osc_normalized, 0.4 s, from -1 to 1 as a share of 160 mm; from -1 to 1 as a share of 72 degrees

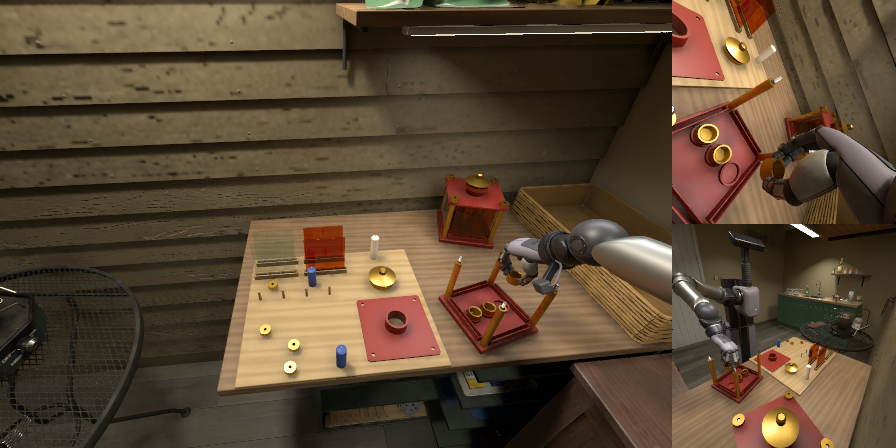R 563 -388 123, 7 -20 -98, 94 35 -1, 21, tips 12 21 104, 20 54 105, 5 55 105, -9 36 47. Base. Camera 137 -5 594, 79 -2 -61, -2 -100 0

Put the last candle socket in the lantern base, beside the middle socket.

[0.000, 0.000, -0.321, 0.000, 0.000, 0.000, 0.84, 0.000, 0.000, 0.000, 0.000, 0.000, 0.000, 0.000, 0.000, 0.000, 0.000, 0.000, 0.000, 0.000, 0.000, 0.000]
